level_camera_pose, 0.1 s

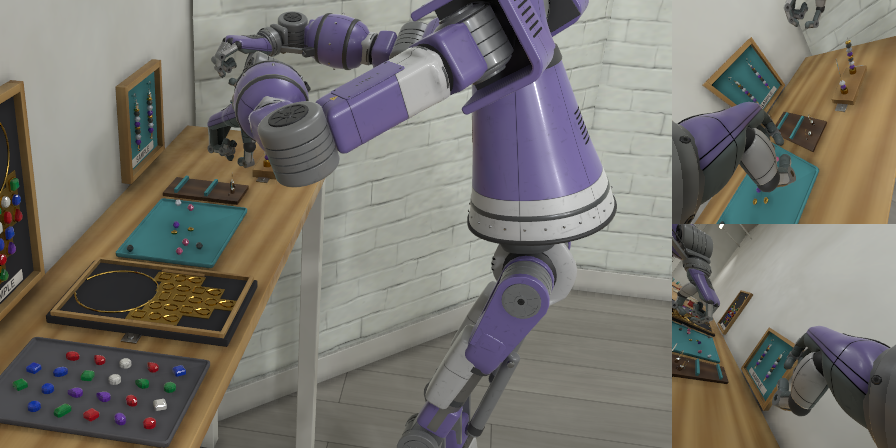R -211 573 1839, -47 74 -48, -53 -67 -52, 8, tips 17 31 106, 18 64 108, 6 43 74, -10 40 66. L -157 632 1526, -1 100 1, 70 1 -72, 8, tips 18 -30 106, 18 -64 108, 6 -43 74, -10 -40 66. Base. Camera 729, 2 44 90, 100 -4 0
R447643710453574452447433448008t500500500i500500500m500500500r500500500 L461658632499600501570501428008t500500500i500500500m500500500r500500500 B500500500

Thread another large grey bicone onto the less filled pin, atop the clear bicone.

Rt500499500r500500501 L458661619500600500562500422008t500499500i500501500
